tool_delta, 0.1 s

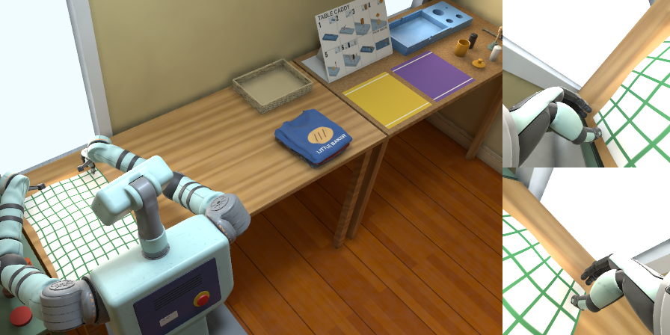R -500 1460 1324, -3 100 1, -60 -3 80, 29, tips 13 18 104, 18 61 105, 3 60 105. L -709 1459 1165, -4 100 0, 60 2 -80, 30, tips 12 -18 104, 18 -60 105, 3 -60 105. Base. Camera 1491, 4 73 68, 100 -6 0

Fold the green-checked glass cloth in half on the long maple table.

R500500514500500500501t500500500m500500500 L500500514500500500501t500500500i500500500m500500500 B500500500
